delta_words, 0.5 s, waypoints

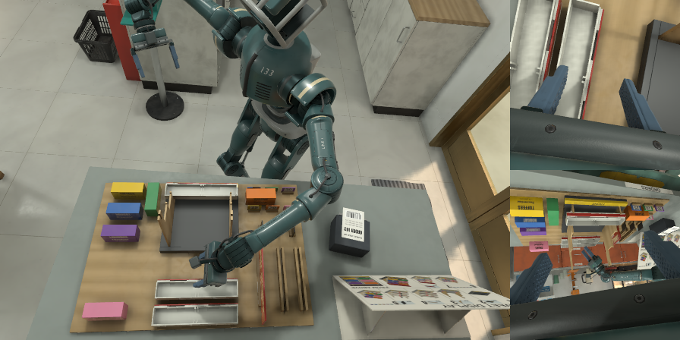R -258 765 883, 33 72 -62, 88 0 47, 110. L -81 973 263, -53 85 -2, -3 0 100, 62. Base. Camera 1086, 7 84 54, 100 -9 0

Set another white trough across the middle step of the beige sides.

R right 0 L right 1 down 51 near 28 tipaway 0 B500500500
